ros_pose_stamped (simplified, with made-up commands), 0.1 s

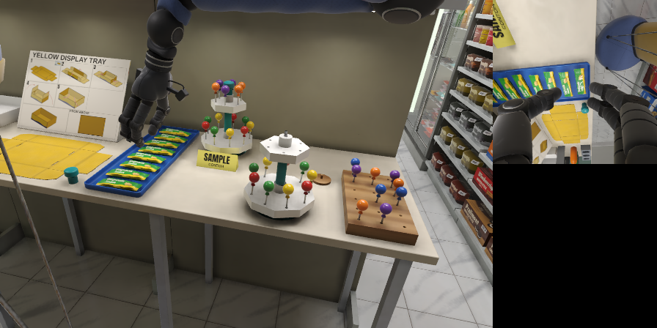R 417 -339 139, 13 26 -96, -84 54 3, 47, tips 0 -36 176, 15 34 178, -15 34 178. Base. Camera -384 -432 464, 87 -19 -46, -19 -98 5
pose: {position: {x: 0.4171, y: -0.3386, z: 0.1393}, orientation: {x: -0.473, y: 0.869, z: 0.084, w: 0.123}}
gripper: {position: 0.0473}
thumb: {thumb_x: 0.0000, thumb_y: -0.0355, thumb_z: 0.1763}
index: {index_x: 0.0152, index_y: 0.0343, index_z: 0.1780}
middle: {middle_x: -0.0152, middle_y: 0.0343, middle_z: 0.1779}
base: {forward: 0.0000, left: 0.0000, turn_left: 0.000}

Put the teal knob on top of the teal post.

pose: {position: {x: 0.4249, y: -0.3128, z: 0.1318}, orientation: {x: -0.478, y: 0.868, z: 0.076, w: 0.110}}
thumb: {thumb_x: 0.0000, thumb_y: -0.0360, thumb_z: 0.1760}
index: {index_x: 0.0152, index_y: 0.0337, index_z: 0.1778}
middle: {middle_x: -0.0152, middle_y: 0.0344, middle_z: 0.1778}
